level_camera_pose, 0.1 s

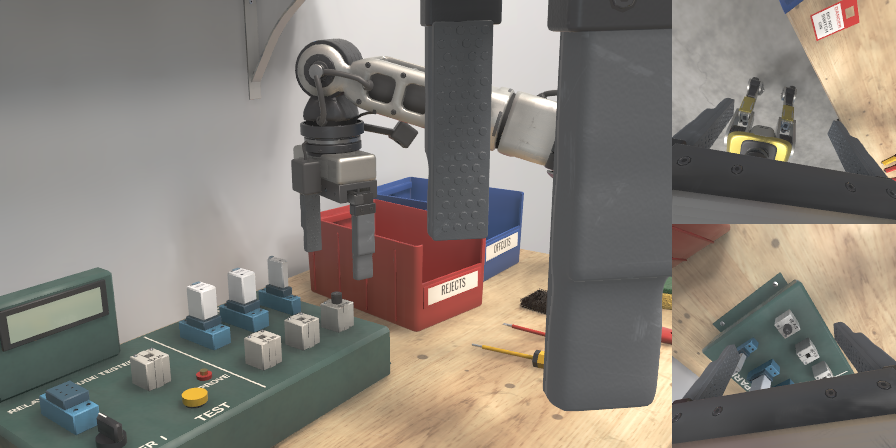R -7 259 815, 0 100 0, 48 0 -88, 110. L 47 64 198, 0 100 0, -8 0 100, 110. Camera 412, -1 26 96, 100 3 0
R498565454500600500548500412110 L512516299500600500492500600110

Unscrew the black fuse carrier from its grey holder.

R498565453500600500548500412070
